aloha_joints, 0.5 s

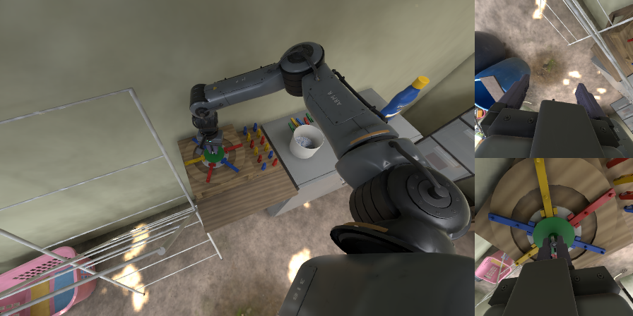R joints 89 45 -113 85 -66 1 -168, 520 -329 144, 0 0 -100, -89 -46 0, 15. L joints 167 46 -126 128 -82 53 159, 320 250 554, 0 0 -100, 0 -100 0, 94. Torso joints 528. Base. Head -55 62. Camera 197 -53 835, 27 -39 -88, -82 -58 0
[2.921, 0.797, -2.206, 2.237, -1.433, 0.933, 2.773, 1.00, 1.546, 0.792, -1.968, 1.476, -1.156, 0.018, -2.931, 0.16, 0.528, 0.000, 0.000, 0.000, -0.956, 1.077]

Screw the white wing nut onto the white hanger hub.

[2.922, 0.797, -2.206, 2.237, -1.434, 0.933, 2.772, 1.00, 1.495, 0.800, -1.893, 1.462, -1.191, -0.015, -2.528, 0.00, 0.528, 0.000, 0.000, 0.000, -0.955, 1.077]
